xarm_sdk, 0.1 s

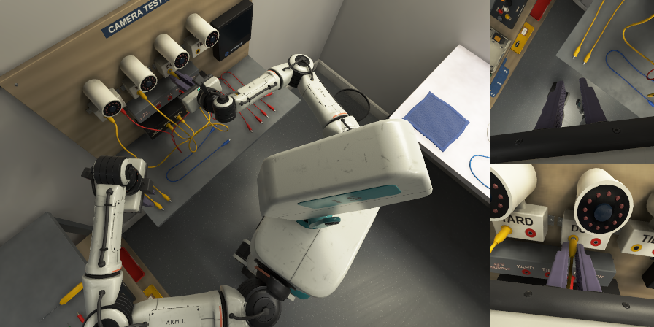R 644 -164 284, 92 -18 -35, -19 -98 0, 12. L 457 198 241, 0 0 -100, 56 -83 0, 26. Base. Camera 149 198 1038, 16 -30 -94, -82 -57 4
right.set_servo_cartesian([644.3, -163.6, 283.7, -179.7, -69.7, -11.2])
right.set_gripper_position(82)
left.set_servo_cartesian([457.1, 198.0, 241.5, 180.0, -0.2, 34.3])
left.set_gripper_position(174)
base.move(0.0, 0.0, 0.0)

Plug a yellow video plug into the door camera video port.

right.set_servo_cartesian([649.6, -165.3, 283.5, -179.9, -69.7, -11.3])
right.set_gripper_position(0)
